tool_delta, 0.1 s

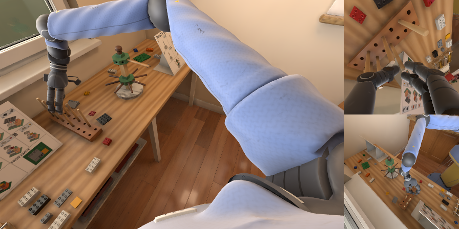R -535 521 478, -26 83 -49, 36 -39 -85, 7, tips 0 -17 176, 15 16 179, -15 9 176. Base. Camera 688, 0 76 65, 100 0 0

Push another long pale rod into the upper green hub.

R500500500500500500511t500495500i500504500m500509501 B500500500
